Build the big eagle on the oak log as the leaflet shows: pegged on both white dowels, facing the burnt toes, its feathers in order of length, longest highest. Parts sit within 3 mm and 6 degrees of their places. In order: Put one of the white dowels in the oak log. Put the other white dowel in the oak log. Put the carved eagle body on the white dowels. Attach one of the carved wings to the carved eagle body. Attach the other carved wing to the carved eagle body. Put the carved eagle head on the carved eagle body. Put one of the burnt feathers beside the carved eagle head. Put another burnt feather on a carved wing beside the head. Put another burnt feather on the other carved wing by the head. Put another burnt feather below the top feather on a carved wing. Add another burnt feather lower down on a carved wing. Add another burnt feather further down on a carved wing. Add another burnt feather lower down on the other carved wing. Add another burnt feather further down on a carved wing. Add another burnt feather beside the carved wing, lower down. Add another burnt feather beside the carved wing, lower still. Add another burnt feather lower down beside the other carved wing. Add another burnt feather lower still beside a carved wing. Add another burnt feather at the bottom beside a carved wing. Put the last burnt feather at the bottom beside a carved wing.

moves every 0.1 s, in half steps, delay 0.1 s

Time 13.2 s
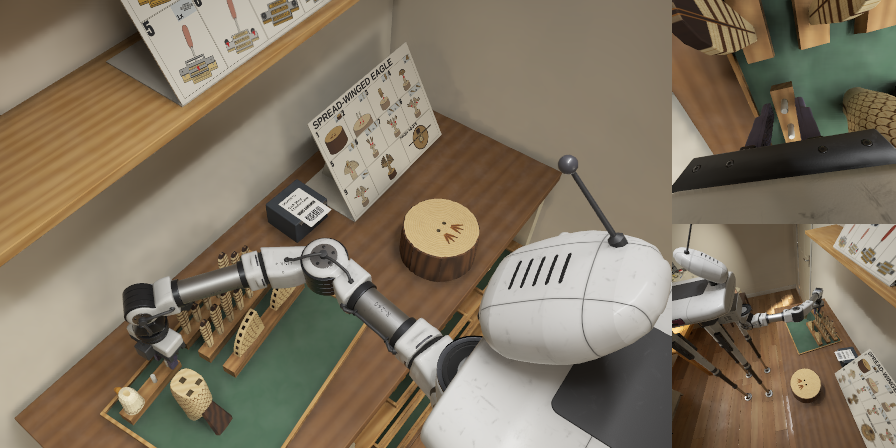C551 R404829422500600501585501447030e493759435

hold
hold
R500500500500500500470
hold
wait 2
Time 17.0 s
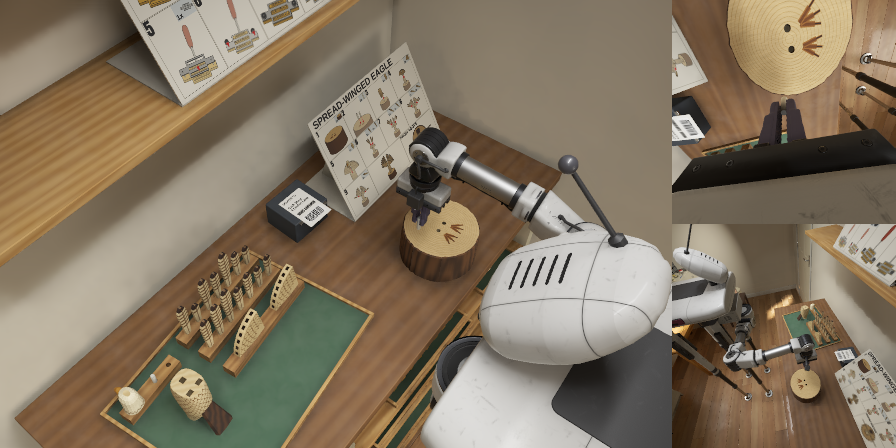C551 R551796495499600500580500440009e614748431

R575510546
R551516533502502499500
R533522522
R514522511
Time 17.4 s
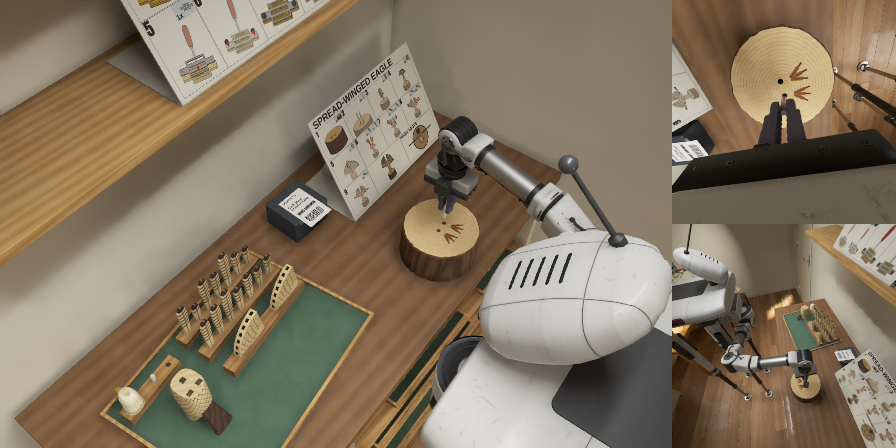C551 R563799503500600500579500439009e616750430

R504518505
R500510500
hold
hold
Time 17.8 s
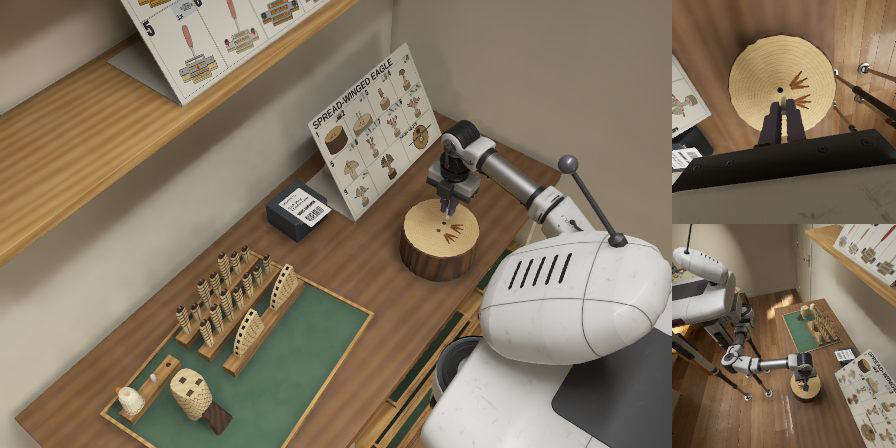C551 R564802503500600500579500439009e617751430

hold
R498512505
R498524510
R498528510
R499520507
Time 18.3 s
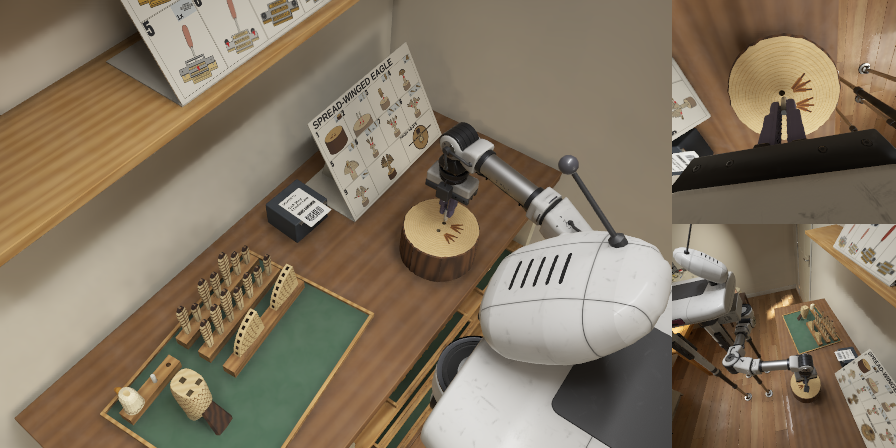C551 R564806505500600500580500439009e616753431

R498510505503500501500
hold
hold
hold
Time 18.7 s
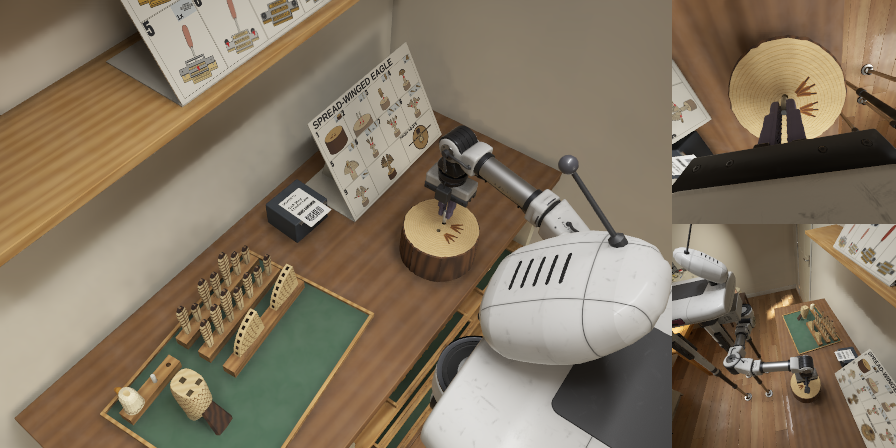C551 R564807505500600501580501439009e616754431

hold
R500504500
R500506500
R500508500
R500506500
R500506500
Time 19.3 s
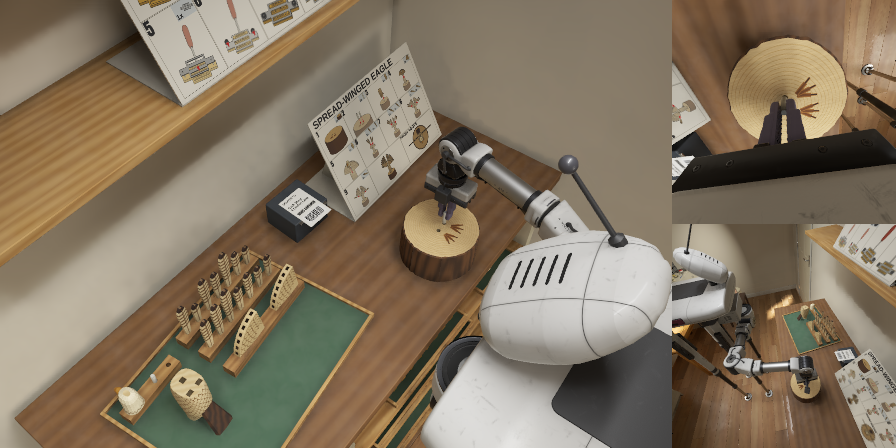C551 R564808505500600501580501439009e616754431

R500506500
R500506500
R500508500
R500510500
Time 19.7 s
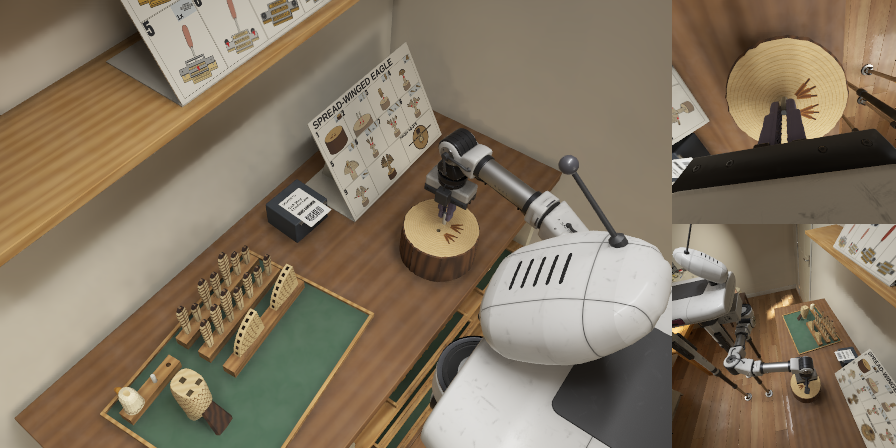C551 R564810505500600501580501439009e616755431

R500512500
R500512500
R500510500
R500510500
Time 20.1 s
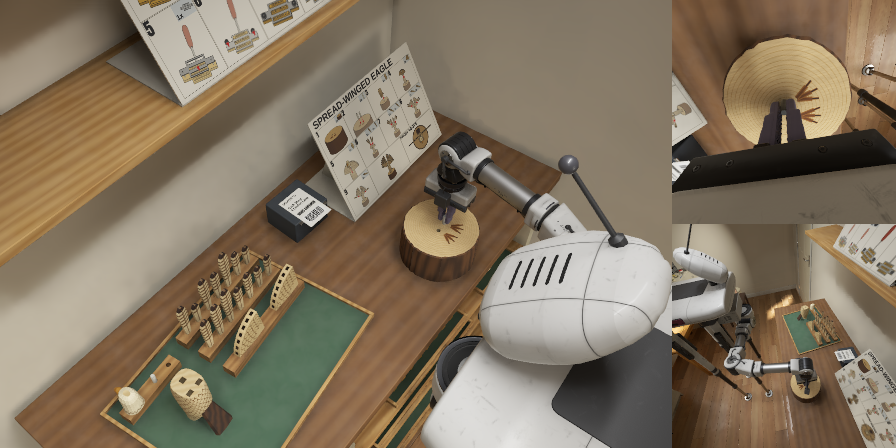C551 R564812505500600501580501439009e616756431

R498510501
R498508501
R500506500
R500506500
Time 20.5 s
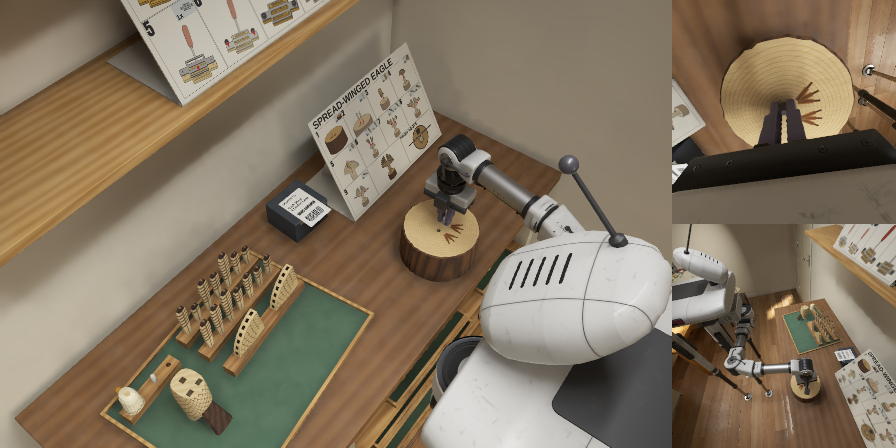C551 R564813505500600501580501439009e616757431

R500508500
R500500500
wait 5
R500500500500500500522
hold
hold
hold
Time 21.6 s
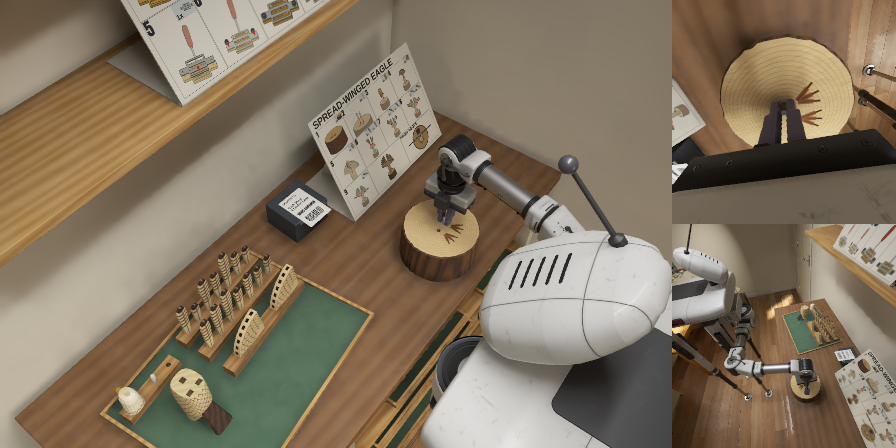C551 R564813505500600501580501439009e616757431

hold
hold
hold
R501492502
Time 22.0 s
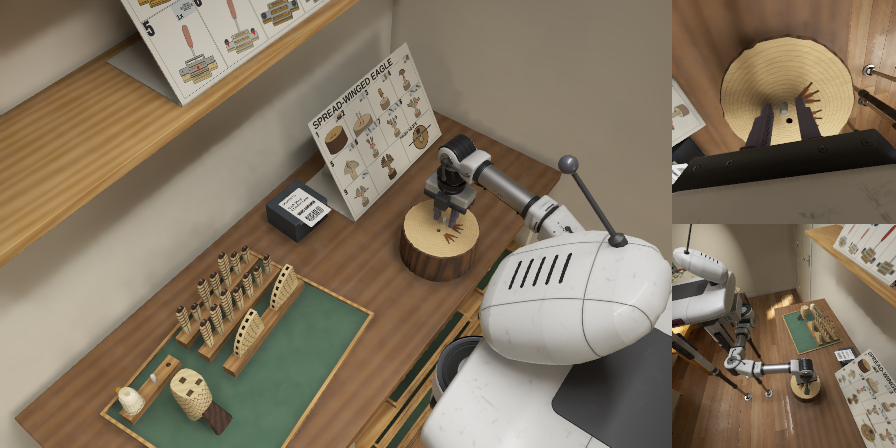C551 R564813505500600501580501439031e616757431

R500480500
R491470495
R481464489
R459466475
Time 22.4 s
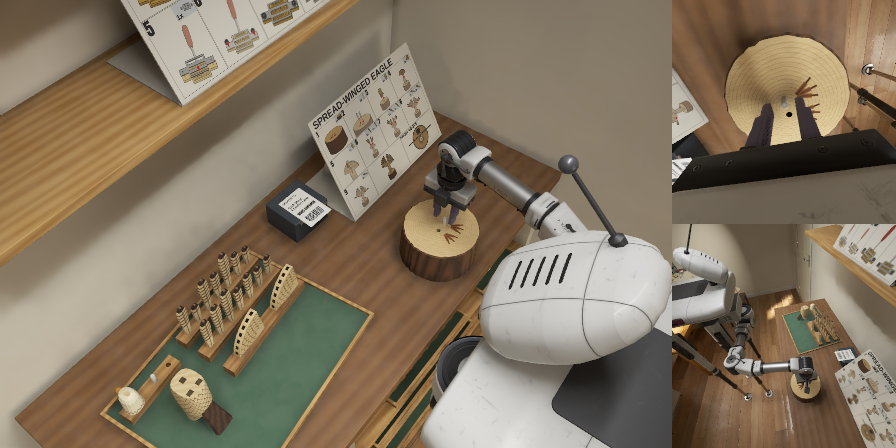C551 R561807504500600501579501439031e616754431

R434476458500498500500
R407484445
R387490434500498500500
R376492426498496501500
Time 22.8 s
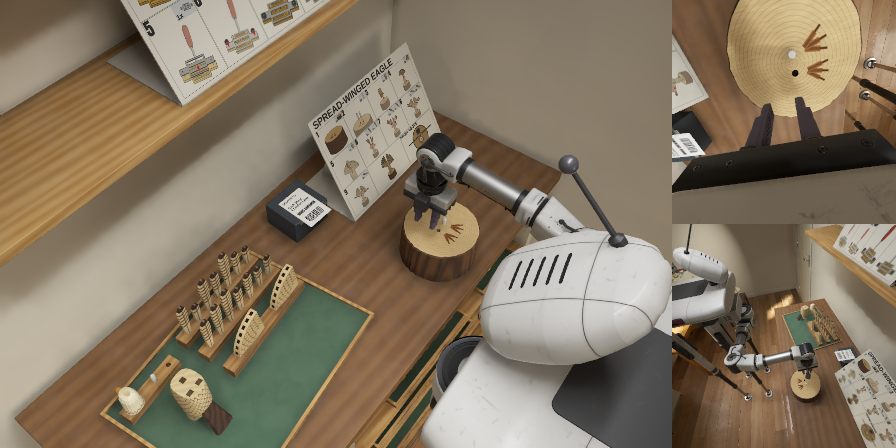C551 R541804491500600501580501440031e613751433

R373494423
R374494425500498500500
R374492425500498500500
R373492423
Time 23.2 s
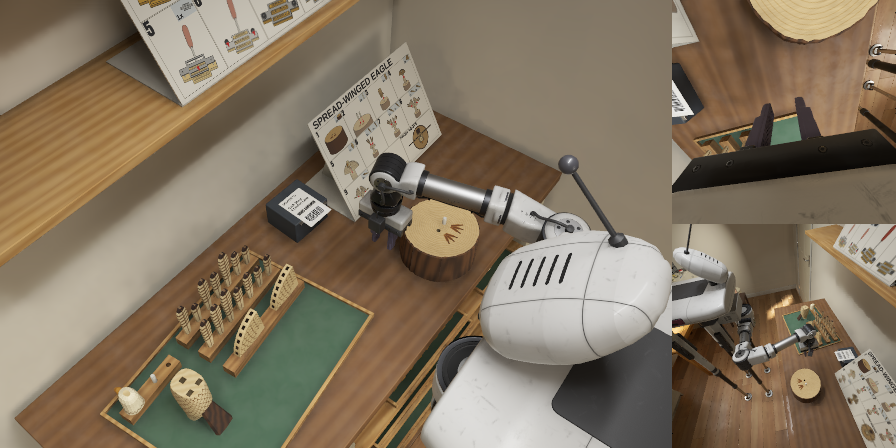C551 R514802476500600501581501442031e601748442

R373492423501498502500
R373492423501496502500
R373492423
R374494425498498501500
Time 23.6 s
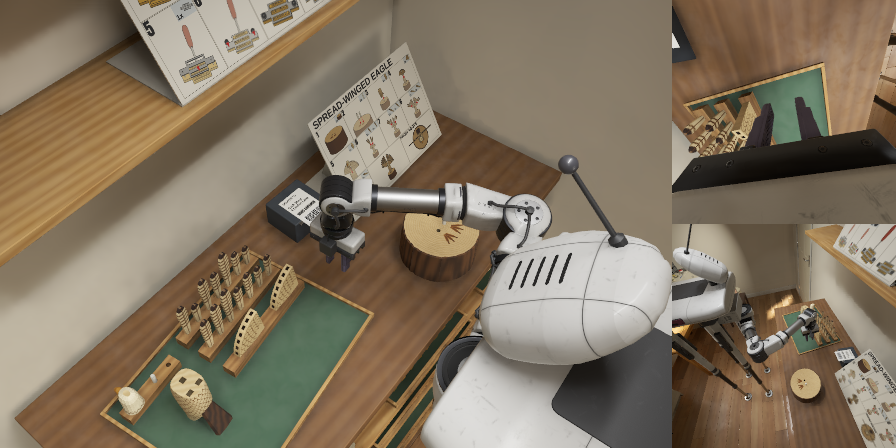C551 R491801461499600501582501443031e582744451

R372494426498498501500e377496530
R371494424
R373496423501496502500
R373498423
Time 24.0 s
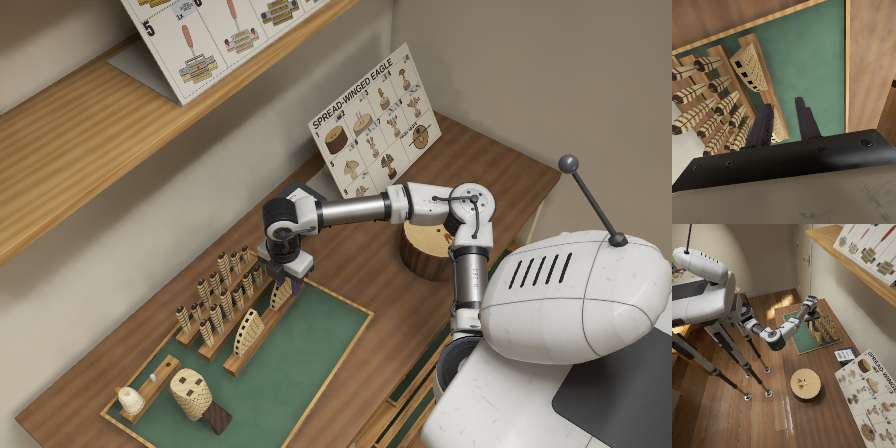C551 R465800446499600501583501445031e555743455

R373498423
R372502426499498503500
R371508429
R371518433501498502500
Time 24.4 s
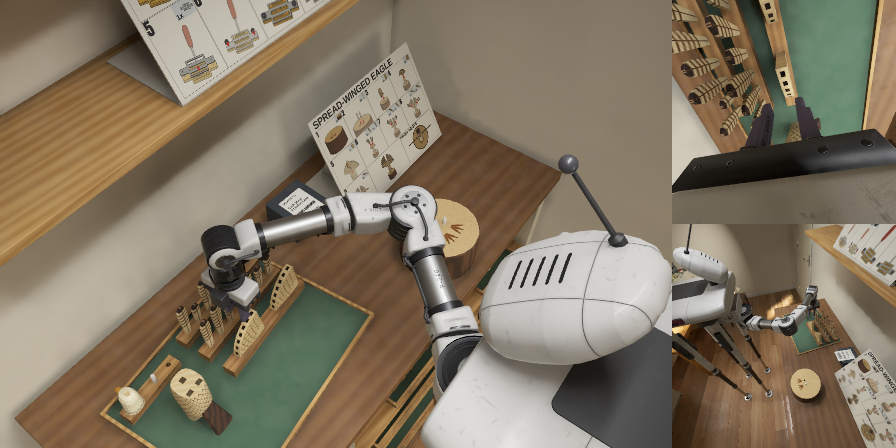C551 R438800430499600501584501446031e526742451

R370526436500498500500
R372538441500498500500
R378550448
R394554459501498502500
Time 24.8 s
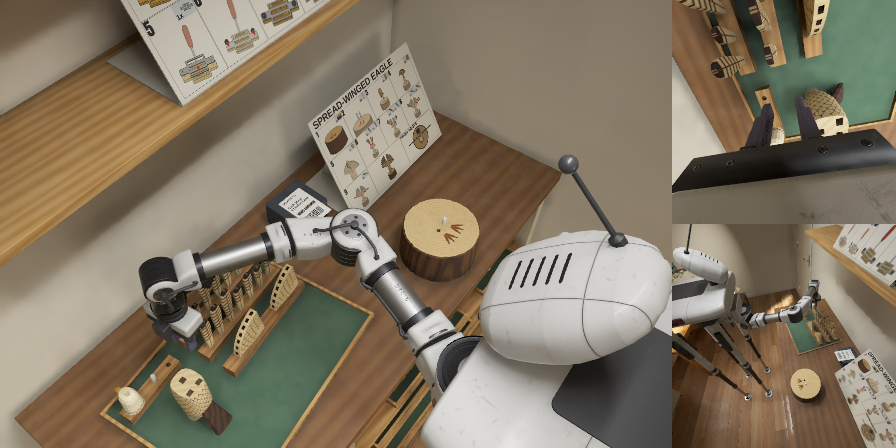C551 R412807417500600501585500447031e500747439

R417554471
R443550483
R464546490
R484536499500500500500
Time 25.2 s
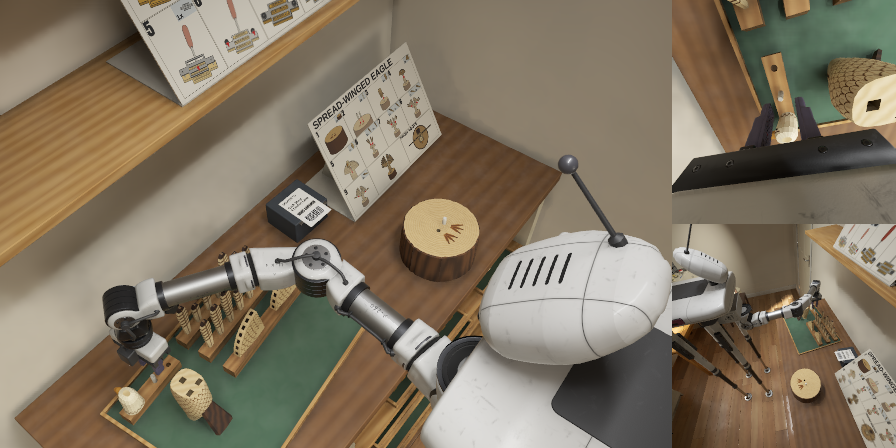C551 R398818412500600501585501447031e487754429

R495526503
R499514503
hold
hold
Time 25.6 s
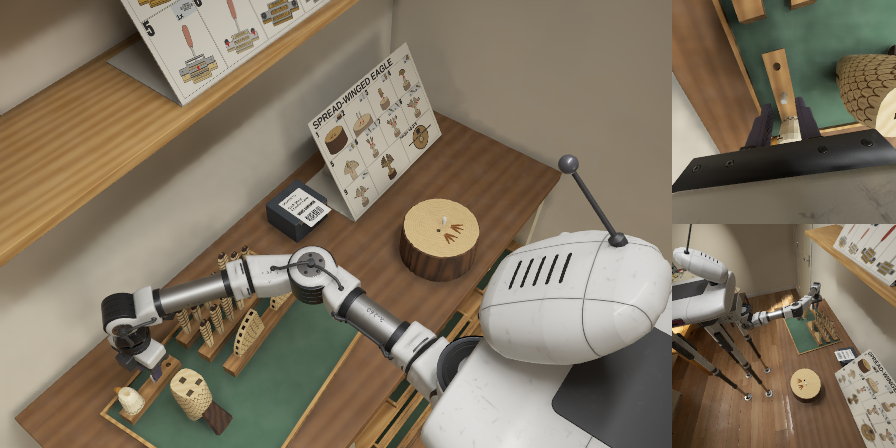C551 R398821412500600501585501447031e486756428

R500518500499500503500
R498536501497500504500
R498540501
R498530501
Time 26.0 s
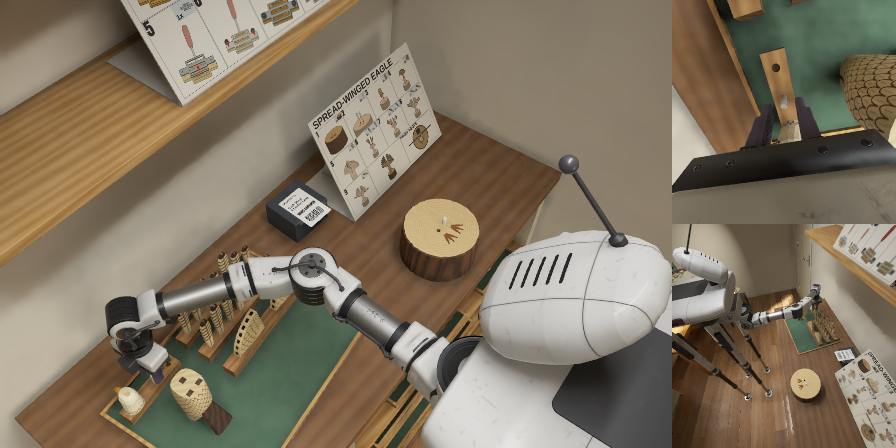C551 R397827412498600500585501447031e487759429

R500516500
hold
hold
R500500500500500500470
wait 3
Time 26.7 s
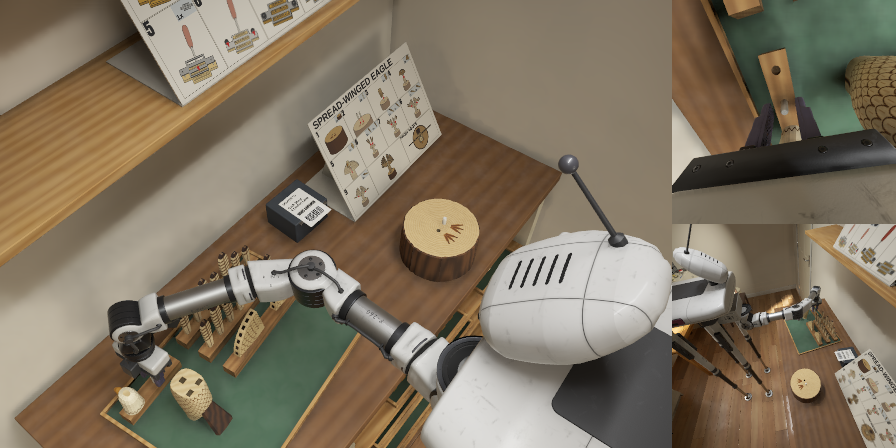C551 R397829412498600500585501447031e487760429

hold
hold
hold
hold
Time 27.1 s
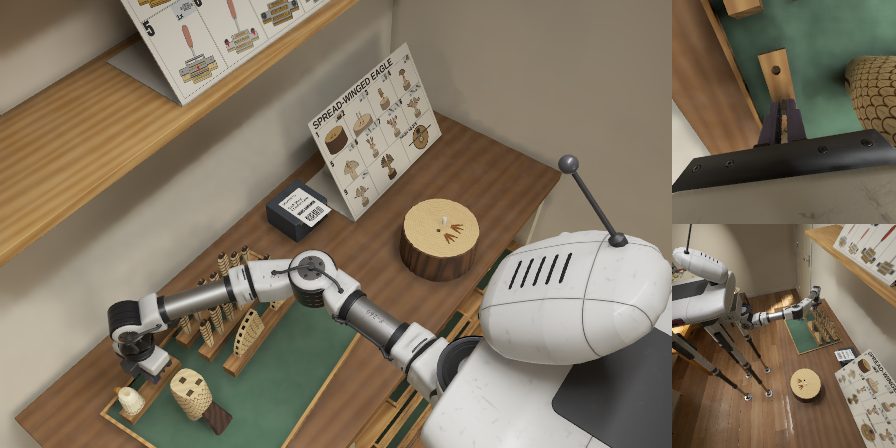C551 R397829412498600500585501447009e487760429

R500498500
R500488500
R503476501
R508460503
R519448507
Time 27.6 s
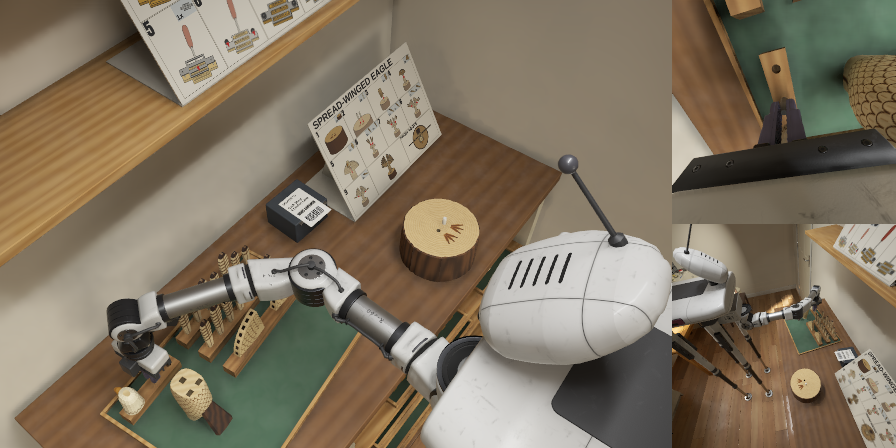C551 R398826412498600500585501447009e488758430

R546442513
R574440520
R601442531
R618444539
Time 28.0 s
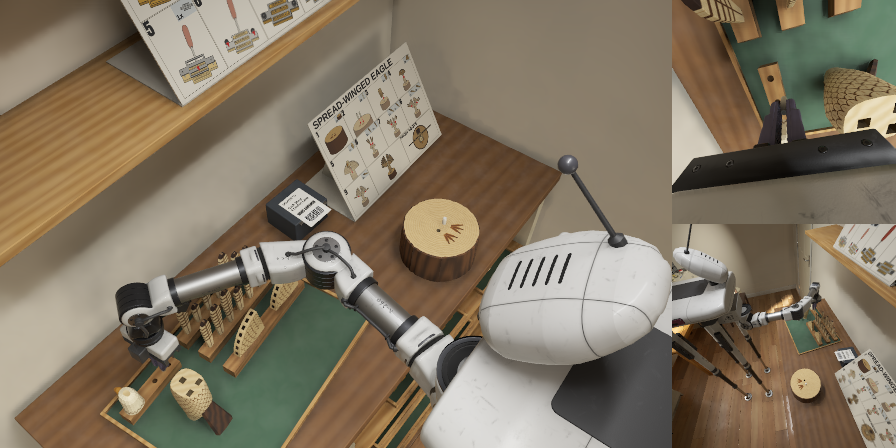C551 R409814416498600500585502447009e501750440

R629450547
R631456551
R632464554
R632470559498502496500e634488536
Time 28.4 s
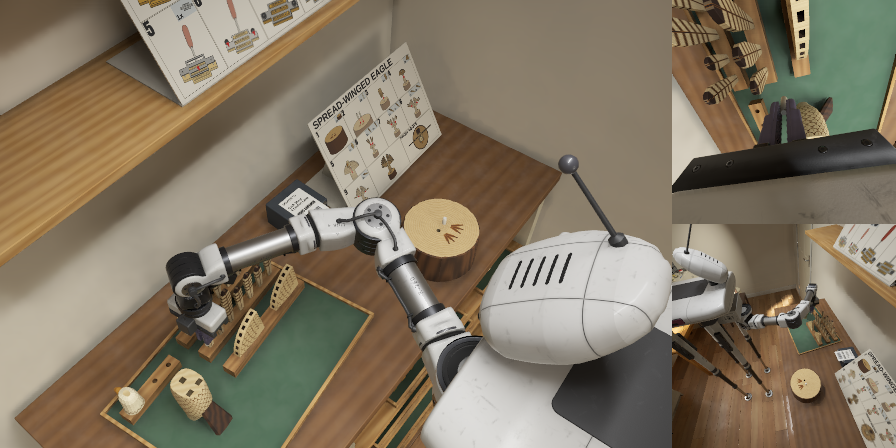C551 R435804425498600500585502447009e527743451

R629476562
R629482567
R628490570499502498500
R627494572
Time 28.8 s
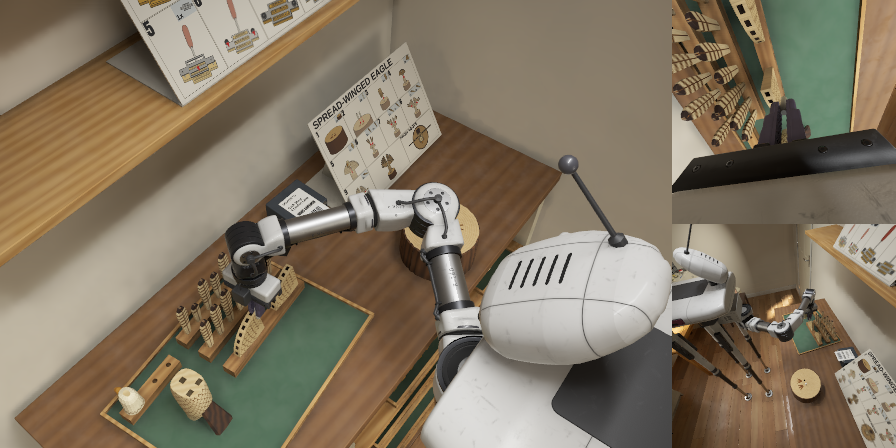C551 R462799438498600499584501446009e555742455

R626498575499502498500
R627502577
R625504576
R625502576501502497500
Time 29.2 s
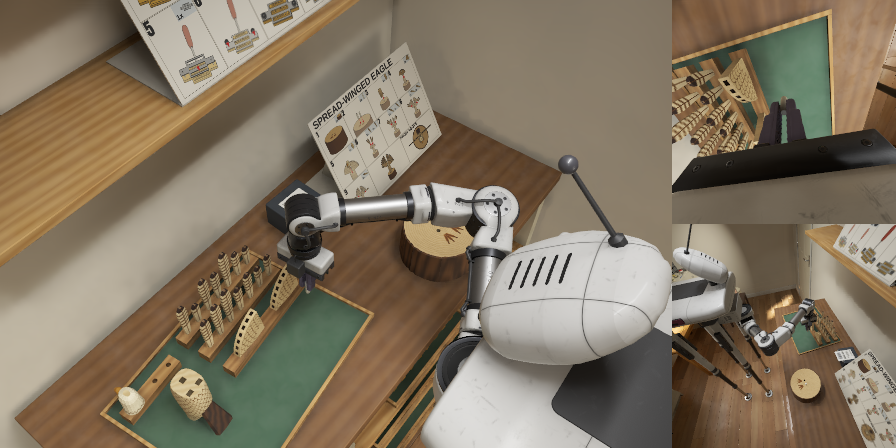C551 R491799456498600499584501445009e582745451

R625504576
R625504576
R624504574500502500500
R624502574
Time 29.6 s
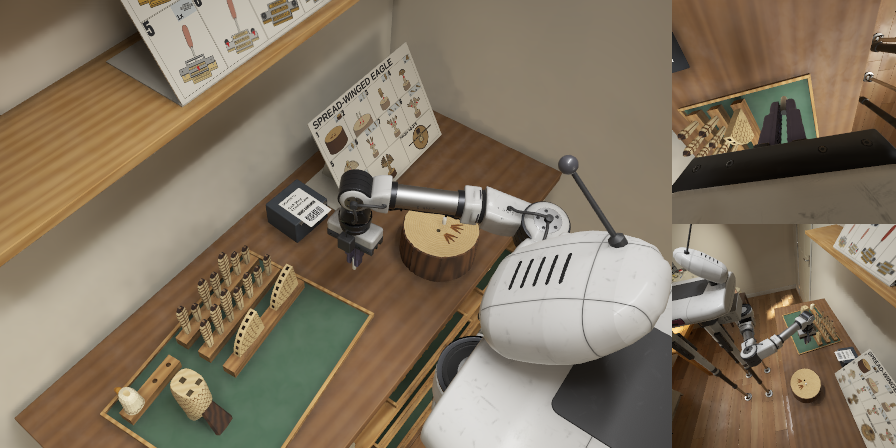C551 R514799470499600499583500445009e602748441

R622502575
R622502575501502497500
R618504572
R612504568502502499500
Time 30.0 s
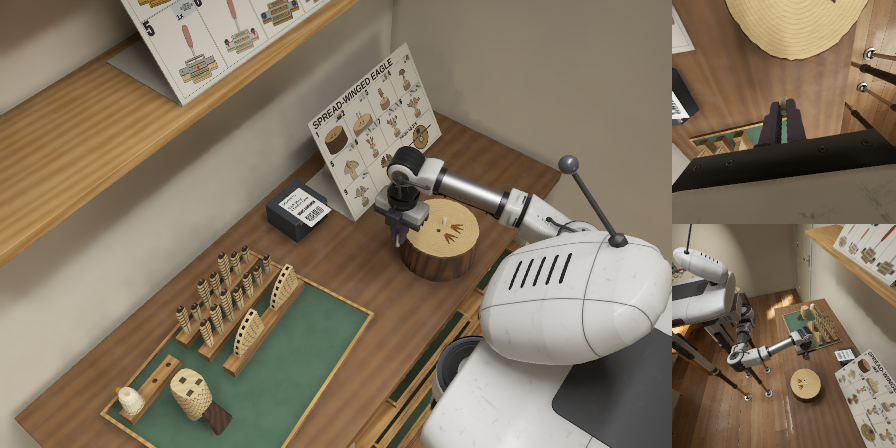C551 R539800485499600499583500444009e614750432

R596508558
R578512547
R551518533
R532524520
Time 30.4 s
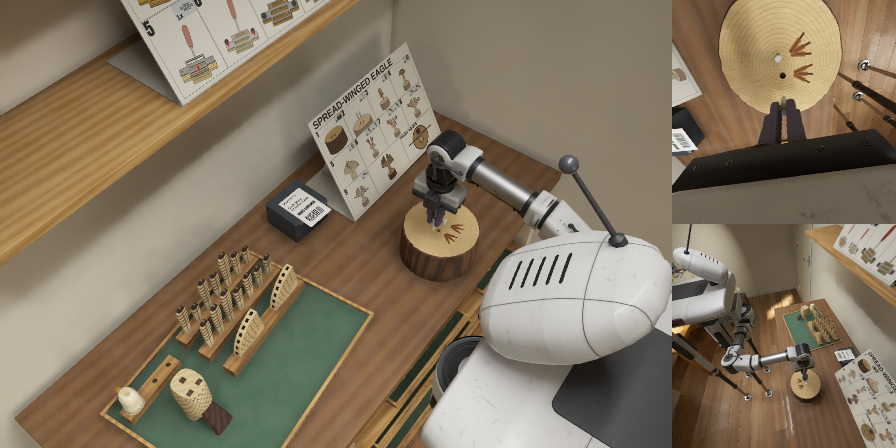C551 R558802497499600500582501443009e618753429

R514524511500502500500
R504518505500502500500
R500510500
hold
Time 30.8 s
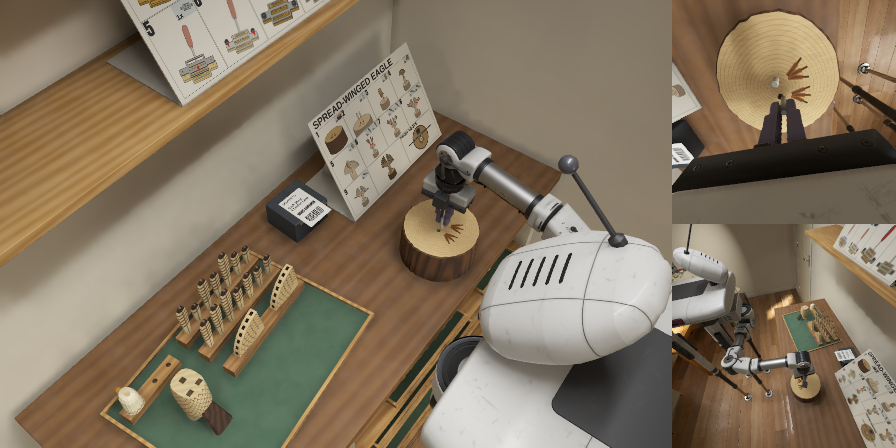C551 R561806499499600500582500442009e618754429

hold
hold
R498502501
R495504504502500499500
R494506505
